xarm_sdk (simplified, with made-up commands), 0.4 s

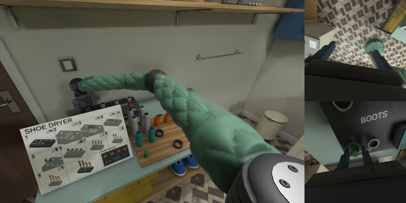R 946 -94 102, -19 3 -98, -17 -99 0, 34. L 528 693 539, 0 0 -100, 0 -100 0, 110. Base. Head -35 33. Camera 135 -47 660, 68 -49 -54, -58 -81 1
right.set_servo_cartesian([945.6, -94.2, 102.3, 180.0, 11.3, -9.6])
right.set_gripper_position(262)
left.set_servo_cartesian([527.6, 693.3, 539.0, 179.9, 0.2, 0.0])
left.set_gripper_position(850)
base.move(0.0, 0.0, 0.0)
head.move(-35.5, 32.6)

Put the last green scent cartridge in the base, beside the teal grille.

right.set_servo_cartesian([939.5, -96.9, 174.1, 180.1, 11.2, -9.6])
left.set_servo_cartesian([527.5, 693.3, 538.9, 179.9, 0.2, 0.0])
head.move(-35.4, 32.6)
